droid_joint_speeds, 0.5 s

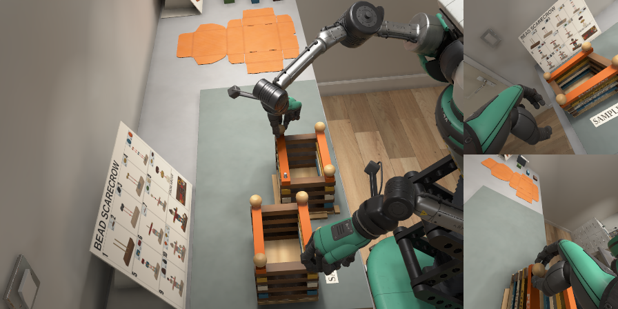R joints 122 -2 -122 54 115 -115 158, 544 -78 1010, 0 -1 -100, -41 -91 1, 22, tips 15 27 124, 24 64 125, 6 64 125, -10 43 56, -22 42 51. L joints 140 89 -115 111 83 -71 24, 490 397 1050, 0 -1 -100, -100 1 0, 44, tips 15 -17 125, 24 -76 125, 6 -77 125, -10 -40 66, -22 -39 59. Torso joints 225. Base. Camera 624 979 1886, 4 -74 -67, -100 3 -10

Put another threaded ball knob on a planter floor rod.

[0.26, 0.32, 0.06, 0.85, -0.47, 0.49, -0.73, 0.68, -0.001, -0.021, 0.002, 0.001, 0.018, 0.002, 0.000, 0.016, 0.003, 0.000, 0.000, 0.000, 0.000, 0.000, 0.000, 0.00, 0.00, 0.00, 0.01, 0.00, -0.01, 0.00, 0.54, 0.000, 0.000, 0.000, 0.000, 0.000, 0.000, 0.000, 0.000, 0.000, 0.000, 0.000, 0.000, 0.000, 0.000, 0.000, -0.001, 0.000, 0.000, 0.000]
